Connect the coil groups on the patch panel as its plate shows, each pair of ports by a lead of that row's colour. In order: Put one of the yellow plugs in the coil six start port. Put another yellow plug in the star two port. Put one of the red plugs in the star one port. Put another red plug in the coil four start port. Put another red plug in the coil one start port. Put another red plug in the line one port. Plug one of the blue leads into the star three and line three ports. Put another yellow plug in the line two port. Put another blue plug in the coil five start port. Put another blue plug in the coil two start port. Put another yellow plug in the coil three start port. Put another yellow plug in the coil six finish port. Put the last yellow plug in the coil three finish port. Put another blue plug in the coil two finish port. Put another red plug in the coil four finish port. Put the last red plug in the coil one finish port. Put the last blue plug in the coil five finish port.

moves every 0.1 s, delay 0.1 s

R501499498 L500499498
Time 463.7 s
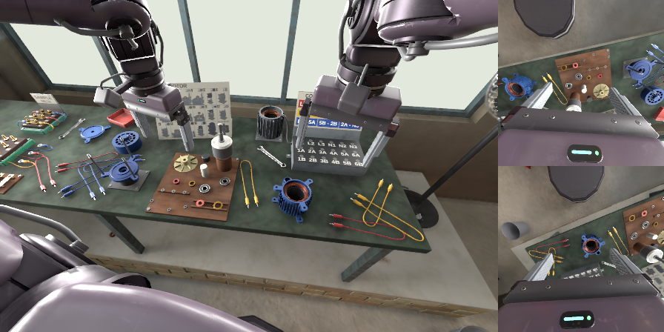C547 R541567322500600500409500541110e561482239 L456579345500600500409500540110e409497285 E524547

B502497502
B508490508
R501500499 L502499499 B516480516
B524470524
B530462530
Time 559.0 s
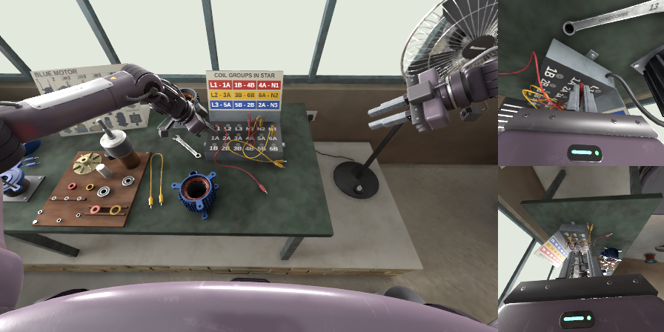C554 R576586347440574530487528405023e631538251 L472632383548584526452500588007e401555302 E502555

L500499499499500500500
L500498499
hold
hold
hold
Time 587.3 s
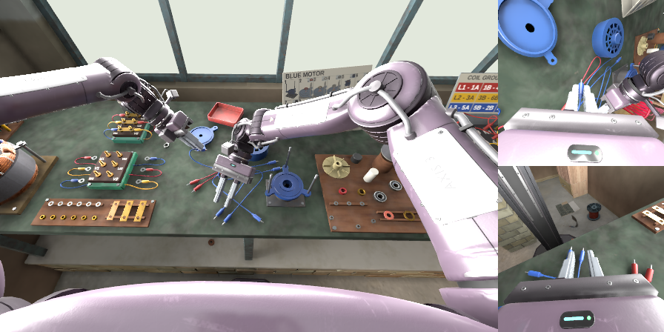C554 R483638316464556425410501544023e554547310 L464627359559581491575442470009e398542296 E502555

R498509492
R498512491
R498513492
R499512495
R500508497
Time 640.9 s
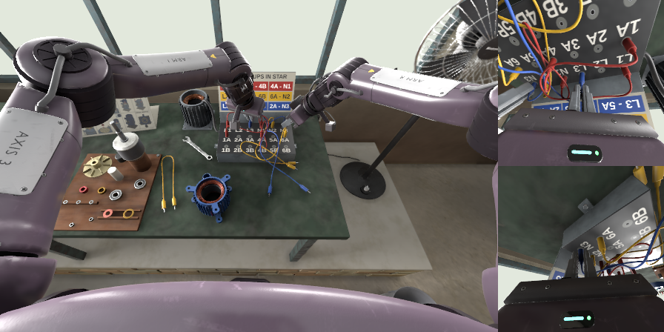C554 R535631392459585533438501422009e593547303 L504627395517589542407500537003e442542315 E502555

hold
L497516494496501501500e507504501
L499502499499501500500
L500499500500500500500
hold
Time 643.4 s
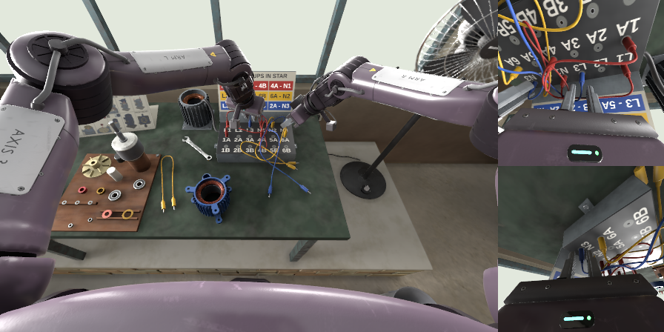C554 R535631391459585533438500421020e594546302 L504626393517589541407500537020e442540314 E502555

hold
hold
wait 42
R500497498500500500503 L499497498501500500503
R504489495 L497488494
R509478491 L494477488500500500500
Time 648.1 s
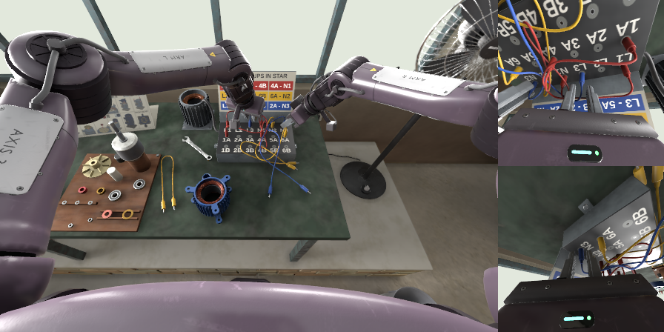C554 R535630390459585532438500421020e594546301 L504625393517589542407500537020e442540314 E502555

R514464487 L490465480498499499500
R514455484498501500500e513475488 L484461472495498499500
R505462475490506499500 L475474465488495498500
R494477467480512499500 L468491462481492497500e477492492
R486492464474515498500 L464502462478491497500
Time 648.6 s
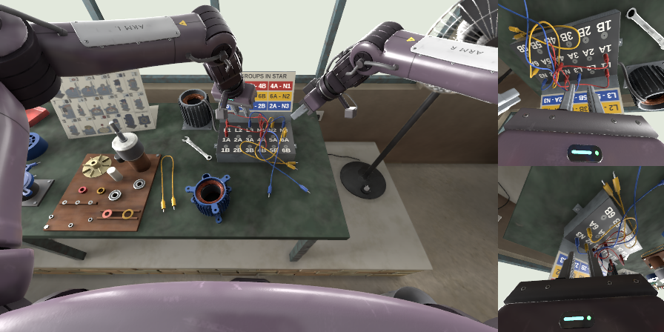C554 R540612381461588527433493426023e601535296 L495610380517593532405507532023e429531311 E502555

R483501463473517496500 L464505462477490497500
R482505461472517495500 L464506461476490498500
R482506461473518494500 L464505460477490499500e487499495
R482506461474518492500e462497516 L465505460477490500500e491493494
R483507460474517490500e458492514 L465504460477490501500e496492495
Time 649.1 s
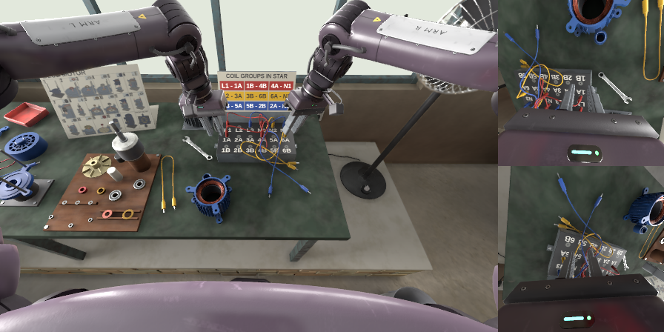C554 R532613361472595491412470462023e590532301 L477613359518598494402519508023e418530306 E502555

R483509462475517489500e454492512 L465504461477490502500e499492497
R484513464476517488500e453496511 L465505461477490503500e502493499
R486521466477516487500e452507511 L465506461477490504500e506494501
R487530468479515486500e452518510 L466509462478491505500e509495502
R490538474483512488500e456528508 L468518464480493505500e510503506
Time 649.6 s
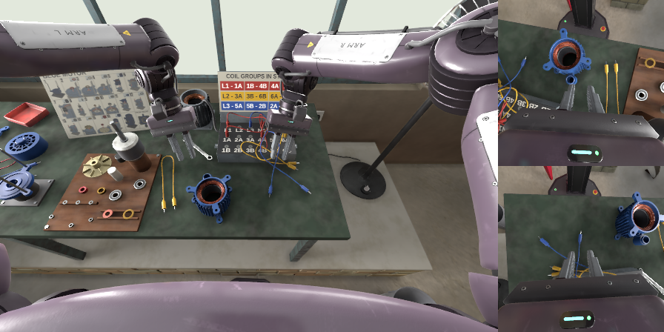C554 R523622342484588455401484504023e569530307 L458616338519588457402512482023e415525303 E502555

R493540481487509491500 L471528467483494504500e508514509
R496532488492506494500 L478538475488496503500
R498520492496503496500 L485543482493498502500
R500509495 L492534488497499502500
L496521493499499501500
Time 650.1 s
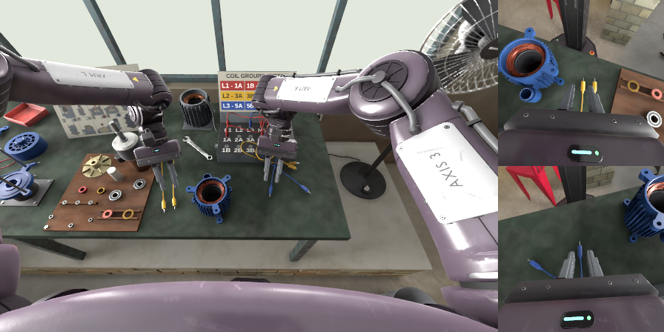C554 R520638335489580441402500518023e553544310 L445635325518577439404501473023e416533306 E502555

L499509496
hold
hold
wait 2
R502500498 L502499499
R503500497 L503499499
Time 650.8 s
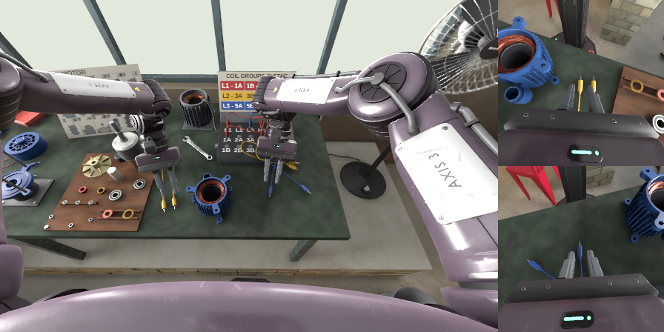C554 R520638335489580441402500518023e552544310 L444638324518577439404501472023e415537307 E502555

hold
hold
hold
R501504495 L501503495
R500509492499501500500 L502508492500501501500
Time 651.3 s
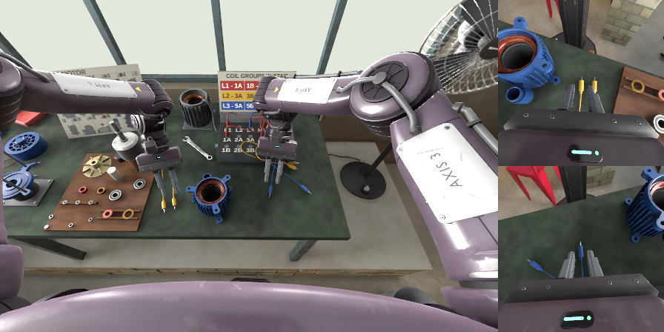C554 R520638334489580441402500518023e553544310 L445639324518577439404501472023e416537307 E502555

R500513490 L502512491
R500514491500501500500 L502513491
R501512494 L501511493
R501507496 L501507497
R501504497 L501503498
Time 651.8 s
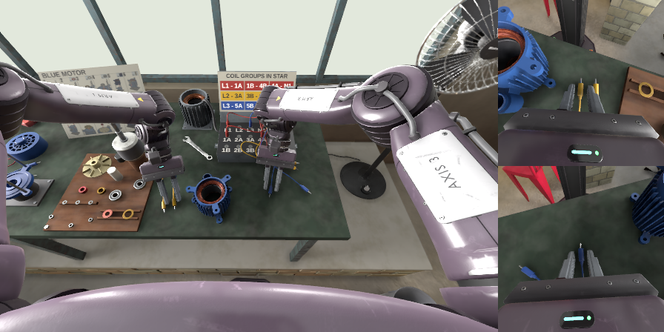C554 R520645331489580441402500519023e555549310 L445645320517577438404500473023e414541307 E502555

R501501498
R501500498500500500500 L501500499
R501500498500500500477 L501500499500500500477
hold
hold
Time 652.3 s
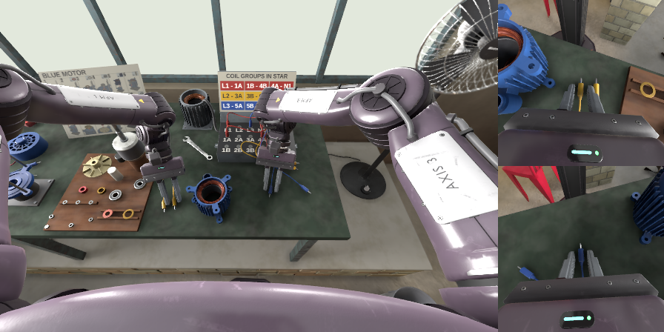C554 R520646331489580441402500519023e555549311 L445646321517577438404500473023e414542307 E502555

hold
hold
hold
hold
hold
R501490499501500500500 L500490499501500500500
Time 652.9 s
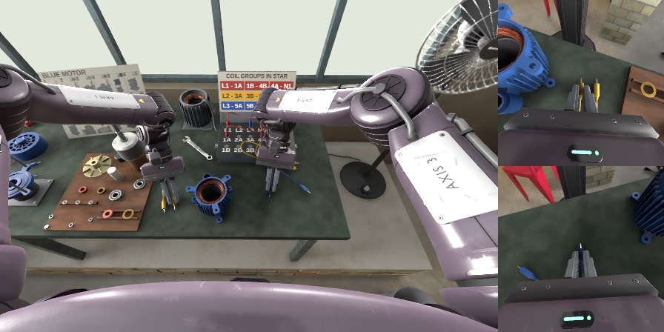C554 R520646331489580441402500519008e555549311 L445645321517577438404500473009e414542307 E502555

R501479499503499501500 L501477500504501499500
R502465502509498504500 L505462505510502497500
R502454505514496506500e543465494 L508453509515504495500
R502452509518495507500e542464489 L512453514519505494500
R502457512521494507500e538469486 L515458518522506494500
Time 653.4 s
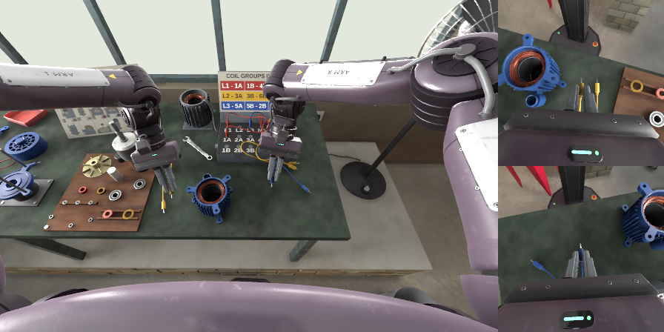C554 R520629334486587454401491514008e569538309 L448629324520585452403510478008e405532299 E502555

R502466518522494507500e534477485 L518466524523507494500
R503473523523493506500e529483485 L521472529523507494500e489496488
R503481526524493506500e525488486 L525480534523507495500e494502495
R503486529525493505500 L527487538523507496500
R503491530525493504500 L529493540523507497500
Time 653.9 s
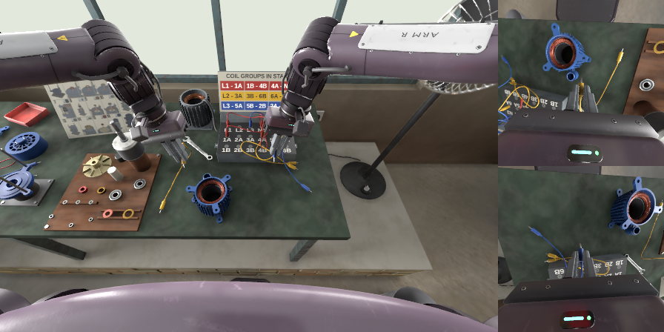C554 R521614346478597493403478494008e588526301 L459613340525596489403525499008e396526290 E502555

R504493531525492504500 L530496541523507498500
R504495532525492503500 L530497541523507498500
R504496533525493502500 L530497541523507499500e514500512
R503498532526494501500e511505495 L530497541523506499500e516500513
R504501532526494501500e510508496 L530496542523506500500e517503515
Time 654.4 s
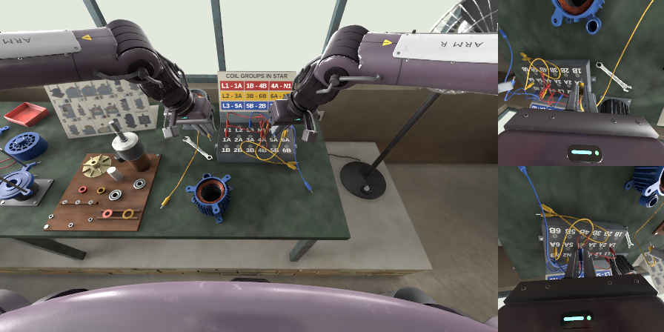C554 R523611364471590534406481470008e598526295 L475611363529592526406524523008e401526294 E502555

R504508531525494500500 L529497541523506501500e519506516
R503517528524495499500 L529500541523506501500e521508517
R503527521519496499500 L528508539523505502500e522513518
R502533512513498499500e501530507 L525518535522504503500e524519519
R501528504508499500500e502529505 L517530524517503502500e520523516
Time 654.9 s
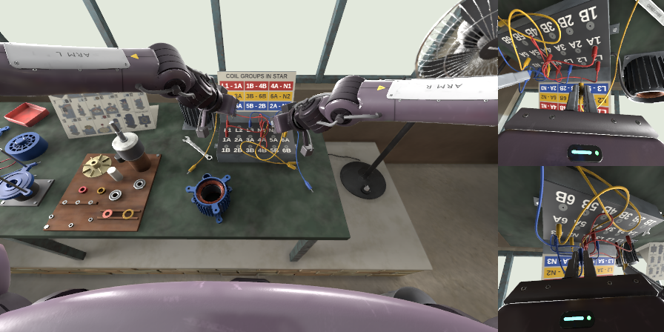C554 R524620379468569564410498457008e602534295 L490612385532575559408508540008e411529303 E502555

R500518499e501520503 L509536513511503501500e511530512
R500507498e499510502 L502529504506502501500e502531507
R499502498e498504502 L499520499503500501500
Re498503502 L498510498
hold
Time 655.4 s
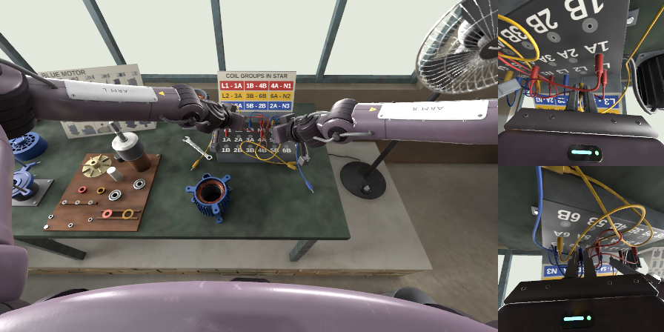C554 R524627379467566567410500457008e603542296 L494626391532566568410500543008e416542308 E502555

L500500499
hold
hold
hold
R499499500 L499500499
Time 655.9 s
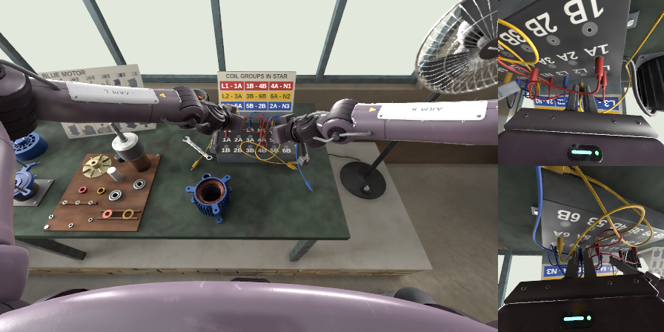C554 R524627379467566567410499457008e603542296 L494627391532566568410500543008e416542308 E502555

hold
R499499500
L499499499
hold
hold
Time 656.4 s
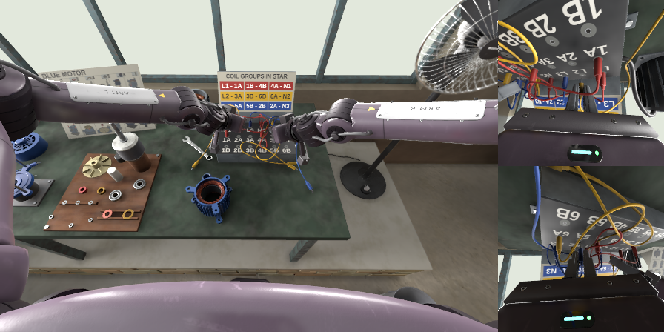C554 R524627380467566567410499457008e603542296 L494627391532566568410500543008e416542308 E502555

hold
R500501498501500500500 L499500499501500499500
R501503498502500500500 L498502499
R501504498 L498504499501501499500
R500504499501500500500 L500504500
R500505499 L500506499500500500500
